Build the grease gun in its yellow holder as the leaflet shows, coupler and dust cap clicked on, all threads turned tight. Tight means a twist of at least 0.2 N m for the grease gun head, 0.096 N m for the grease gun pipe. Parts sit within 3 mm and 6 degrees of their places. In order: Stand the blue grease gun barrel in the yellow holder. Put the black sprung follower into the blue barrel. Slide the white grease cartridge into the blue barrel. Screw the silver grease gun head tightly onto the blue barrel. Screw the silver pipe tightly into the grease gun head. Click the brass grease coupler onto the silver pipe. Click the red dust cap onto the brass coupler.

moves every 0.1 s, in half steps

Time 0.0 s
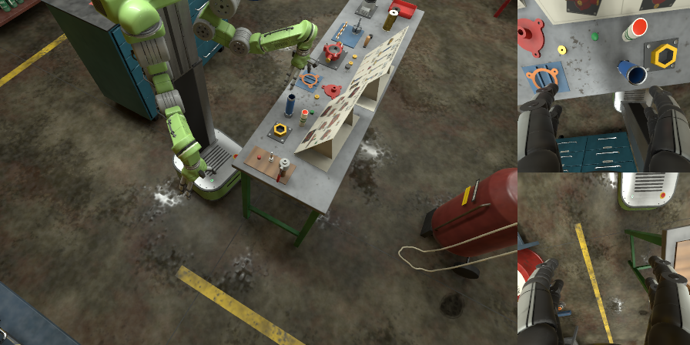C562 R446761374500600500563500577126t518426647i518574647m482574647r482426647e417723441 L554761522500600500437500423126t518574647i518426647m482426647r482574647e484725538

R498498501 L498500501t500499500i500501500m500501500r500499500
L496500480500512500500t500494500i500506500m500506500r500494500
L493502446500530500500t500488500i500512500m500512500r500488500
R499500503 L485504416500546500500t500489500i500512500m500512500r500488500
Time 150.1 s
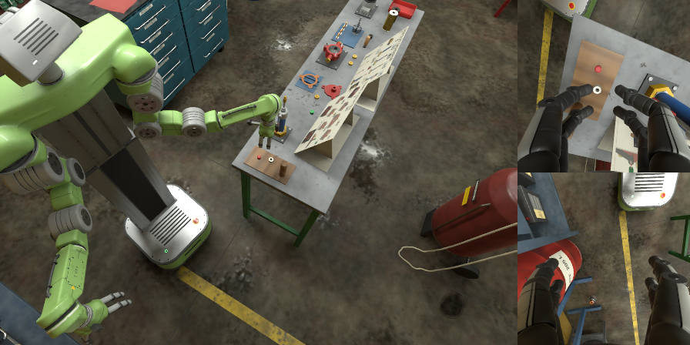C562 R386761251500600500564500577126t518426647i518574647m482574647r482426647e357724318 L515781436500600500520500598031t518523646i518476647m482477647r482523647e441731424

L484604478500510500500
L489600485500508500500
L493578492
L497548497
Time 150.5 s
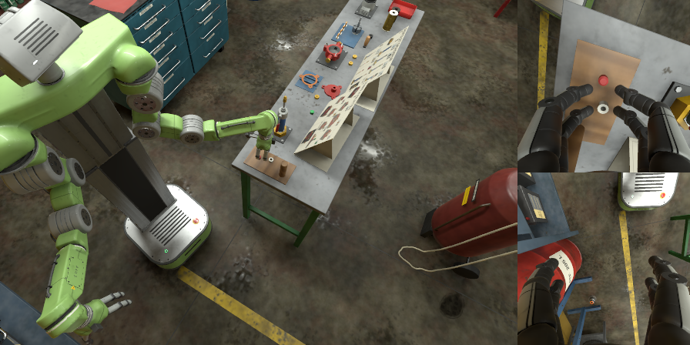C562 R386761251500600500564500577126t518426647i518574647m482574647r482426647e357724318 L513800433499600500525500597031t518523646i518476647m482477647r482523647e437740422

L498524501499500498500
L496512501
hold
hold
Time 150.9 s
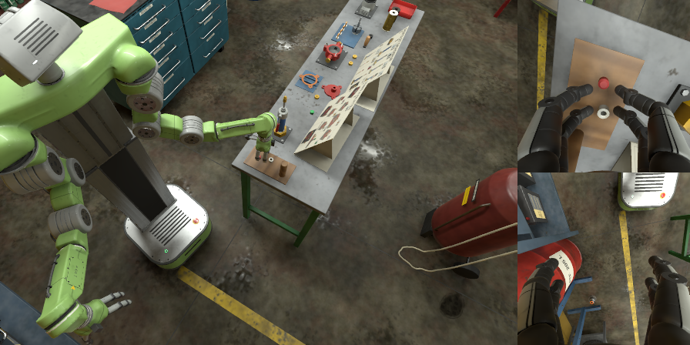C562 R386761251500600500564500577126t518426647i518574647m482574647r482426647e357724318 L513803433500600500525500597031t518523646i518476647m482477647r482523647e437742422

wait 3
L501498502
hold
hold
L498500501
hold
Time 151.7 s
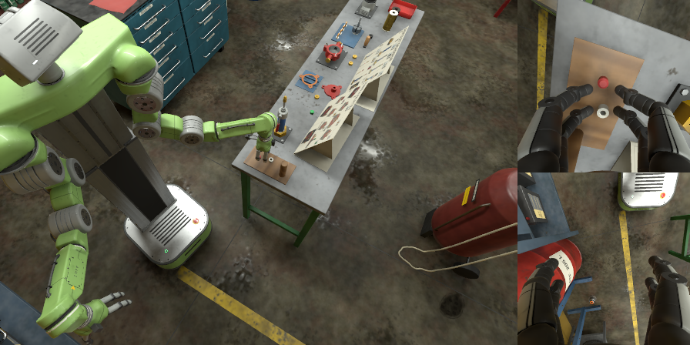C562 R386761251500600500564500577126t518426647i518574647m482574647r482426647e357724318 L513803433500600500525500597031t518523646i518476647m482477647r482523647e437742422

L498502501e500488500
L497516499
L497530497
L495530498
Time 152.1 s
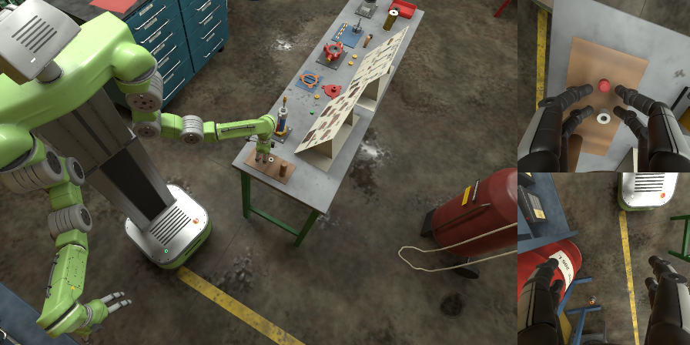C562 R386761251500600500564500577126t518426647i518574647m482574647r482426647e357724318 L513807433500600500525500597031t518523646i518476647m482477647r482523647e437741422

L498518501
L498510501
L498504501
hold
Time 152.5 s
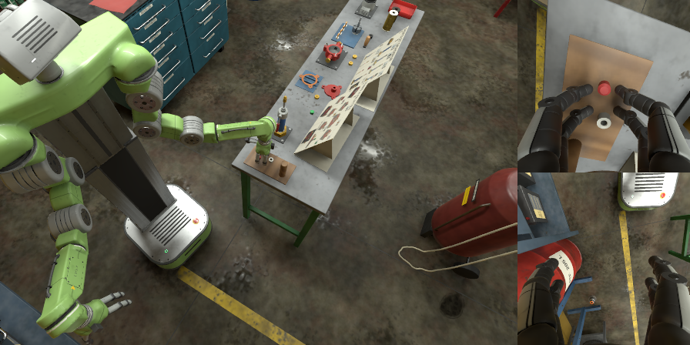C562 R386761251500600500564500577126t518426647i518574647m482574647r482426647e357724318 L513809433500600500525500597031t518523646i518476647m482477647r482523647e437742422

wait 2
L498500501t500495500i500505500m500505500r500494500
hold
L498500501i500505500m500505500r500494500
Lt500495500i500505500m500505500r500494500
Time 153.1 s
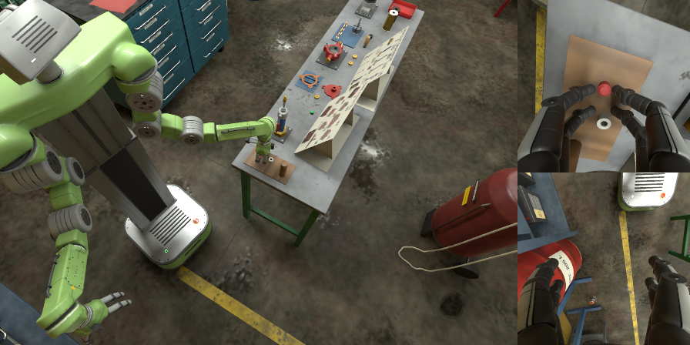C562 R386761251500600500564500577126t518426647i518574647m482574647r482426647e357724318 L513809433500600500525500597022t518519646i518481647m482481647r482518647e437742422

Li500505500m500505500r500494500
Lt500495500i500505500m500505500r500494500
Lt501500500i500501500m500505500r500495500
Lt500501500m500505500
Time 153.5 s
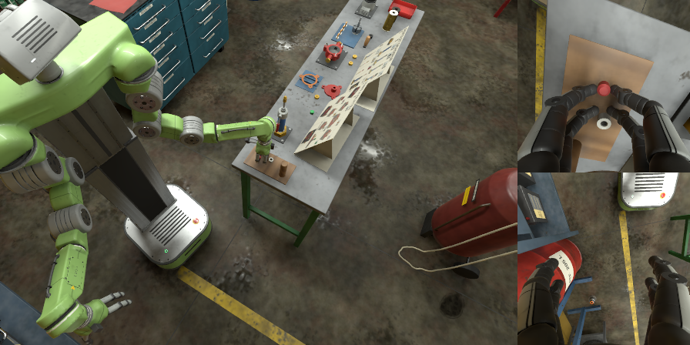C562 R386761251500600500564500577126t518426647i518574647m482574647r482426647e357724318 L513809433500600500525500597016t518516647i518483647m482486647r482512647e437742422

Lt500493497i500511496m500508497r500491496
Lt500486494i500520491m500516492r500483491
Lt500481491i500526487m500520488r500478487
Lt500482492i500525488m500517490r500483490
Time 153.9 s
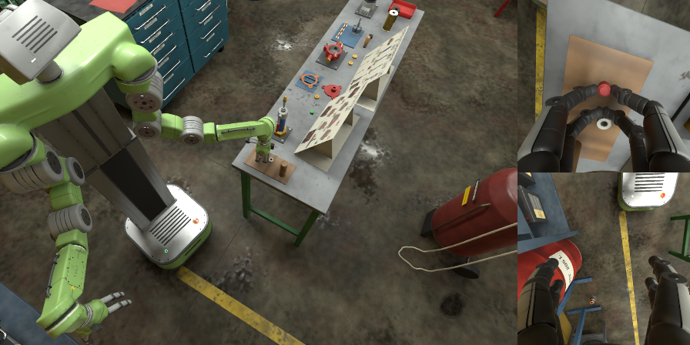C562 R386761251500600500564500577126t518426647i518574647m482574647r482426647e357724318 L513809433500600500525500597013t519515646i518485646m482493644r482504644e437742422

L498496501r500483491
L500488500m500516492
L506462500500496500500
L515434499500492500500
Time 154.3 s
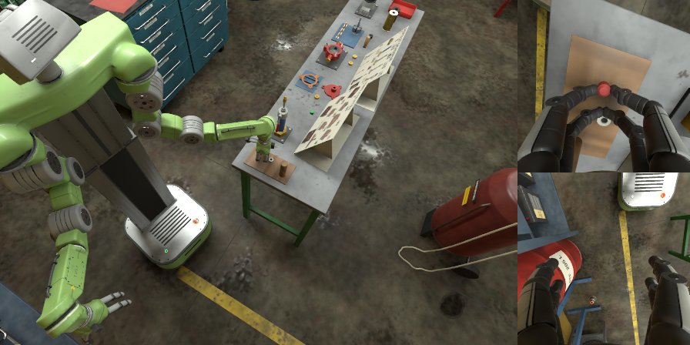C562 R386761251500600500564500577126t518426647i518574647m482574647r482426647e357724318 L513806432500600500524500597013t519514646i518485646m482494644r482504643e437741422

L522412503500488500500
L526402508498486501500
L530398515498482501500
L533398523500482500500
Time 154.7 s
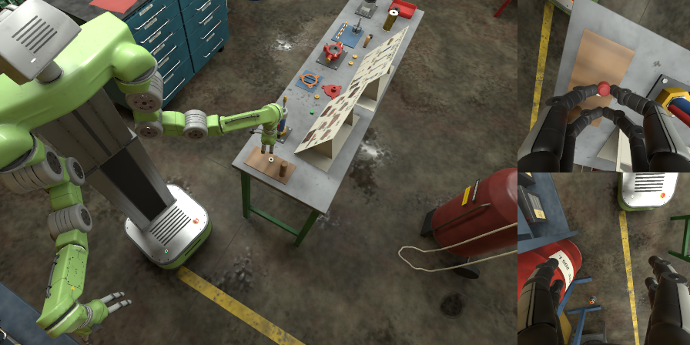C562 R386761251500600500564500577126t518426647i518574647m482574647r482426647e357724318 L519787434500600500513500599013t519514646i518485646m482494644r482504643e443732423

L535400528500482500500
L534402533500480500500
L533406540501480502500
L533408546501480502500
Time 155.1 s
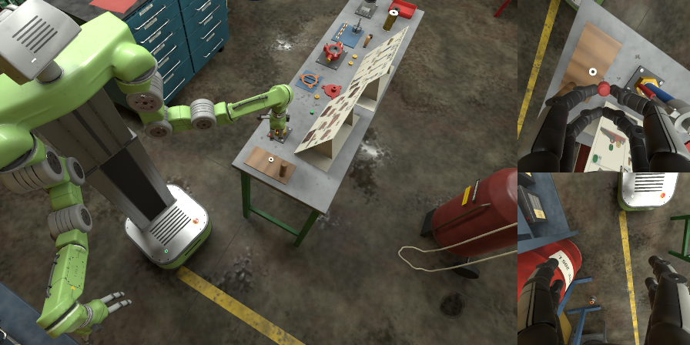C562 R386761251500600500564500577126t518426647i518574647m482574647r482426647e357724318 L527766440500600500499500600013t519514646i518485646m482494644r482504643e452719427

L533410552500478500500
L533416559500478500500
L533422567500478500500
L532428574501478497500e547444539
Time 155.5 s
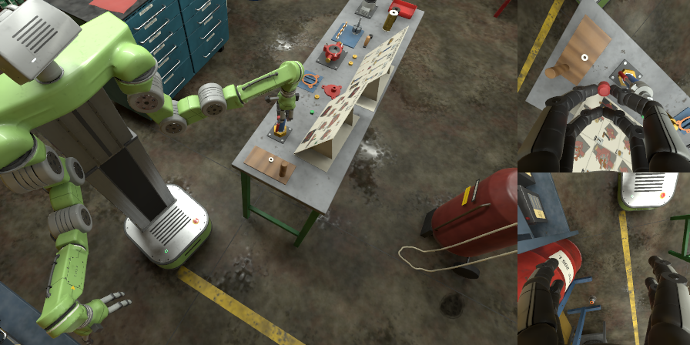C562 R386761251500600500564500577126t518426647i518574647m482574647r482426647e357724318 L534749453499600500483500599013t519514646i518485646m482494644r482504643e462704433

Re502498499 L530438581501478497500e547460545
L528448588502478499500e547462550
L523460587502480499500e540462550
L518476578501482497500e530470545
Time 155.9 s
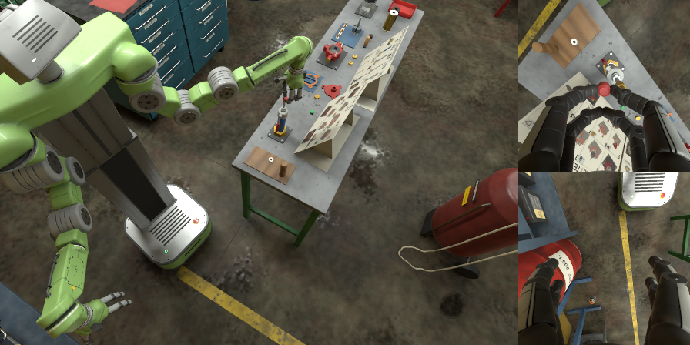C562 R386761251500600500564500577126t518426647i518574647m482574647r482426647e357724318 L541738470499600500468500595013t519514646i518485646m482494644r482504643e472695443

L511498551501488497500e517492530
Re502498499 L504512524e506512513
L498514507
L498506501501500497500
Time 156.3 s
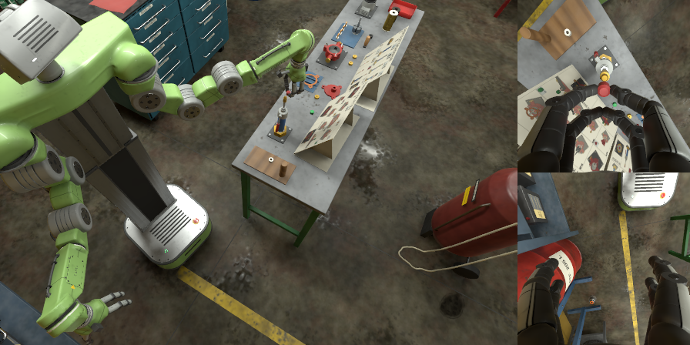C562 R386761252500600500564500577126t518426647i518574647m482574647r482426647e357723318 L543739478499600500463500593013t518514646i518485646m482494644r482504643e474694447

L498502501
hold
hold
L496498499
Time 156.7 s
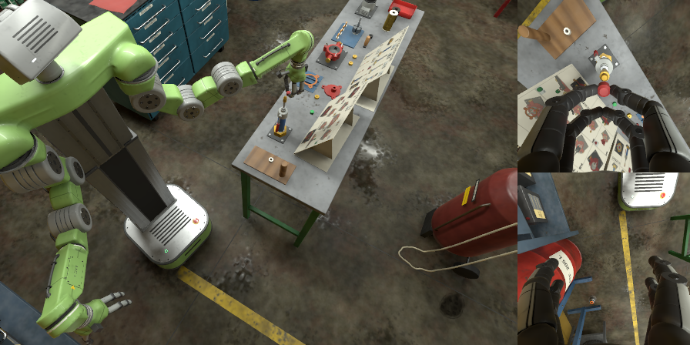C562 R386761251500600500564500577126t518426647i518574647m482574647r482426647e357723318 L543740478500600500463500593013t518514646i518485646m482494644r482504643e474695447

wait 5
L496498499
hold
Li501524489
Li501524489
Li501525489
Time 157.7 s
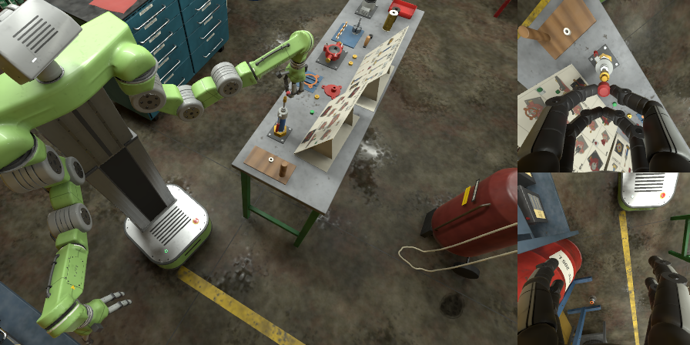C562 R386761251500600500564500577126t518426647i518574647m482574647r482426647e357723318 L543740478500600500463500593013t518514646i518485646m482494644r482504643e474695447

L496496499i501525489
L489498498i501525489
L484500495501500502500i501525488
L484502495i501525488
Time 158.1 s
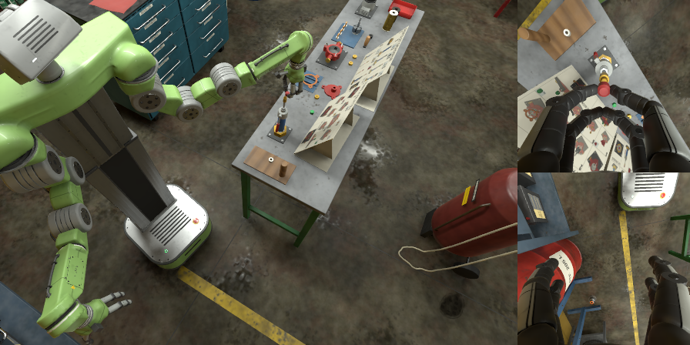C562 R386761251500600500564500577126t518426647i518574647m482574647r482426647e357723318 L541740477500600500463500593013t518514646i518485646m482494644r482504643e473696447

L488500496503500501500i501525488
L490504497i501525488
L496506499i502525488
L497510499i502525488
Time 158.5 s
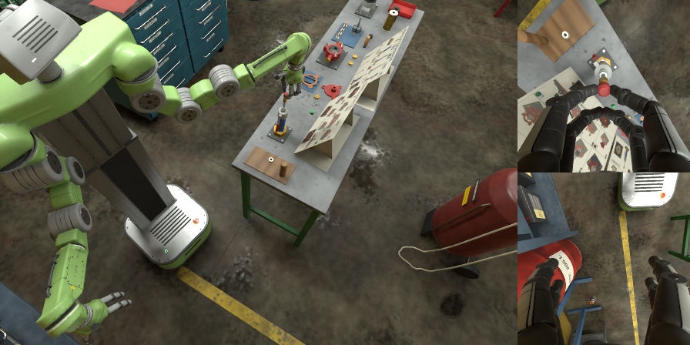C562 R386761251500600500564500577126t518426647i518574647m482574647r482426647e357723318 L540741477499600501463498593013t518514646i518485646m482494644r482504643e472697446

L497510499i502525488
Li502525488
L496500501i502525488
Li502525488
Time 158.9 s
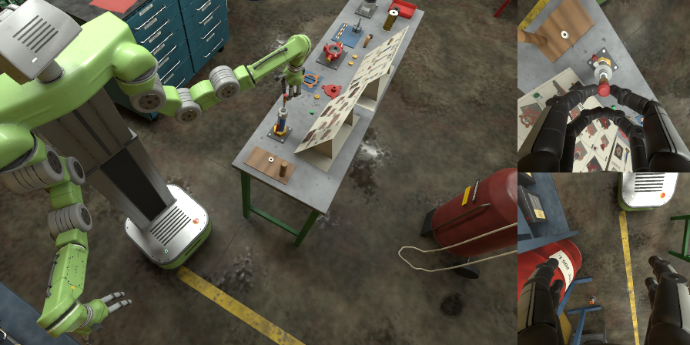C562 R386761251500600500564500577126t518426647i518574647m482574647r482426647e357723318 L540743477499600501463498593013t518514646i518485646m482494644r482504643e472698446

Li502525488
L497498499i502525488
Li502525488
Li502525488
Li502525488
Lt500480491i502529485m500520489r500480488
L496504499t500476487i502535480m500526484r500474483
L496512499t500475487i502536479m500527483r500473482
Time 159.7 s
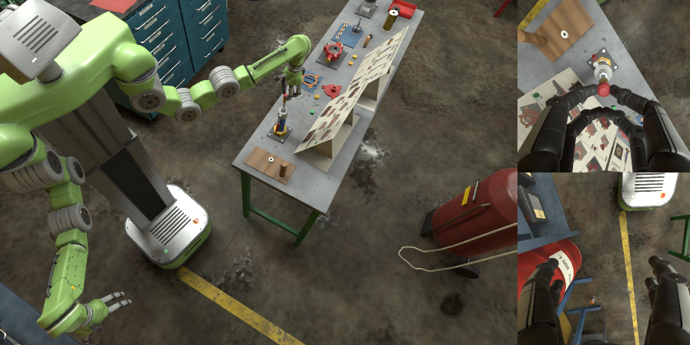C562 R386761251500600500564500577126t518426647i518574647m482574647r482426647e357723318 L540743477499600501463498593013t519514646i518485646m482494643r482504643e472699446

L497516499i502536479
L497516499i502536479
L496516499i502535480
Li502535480
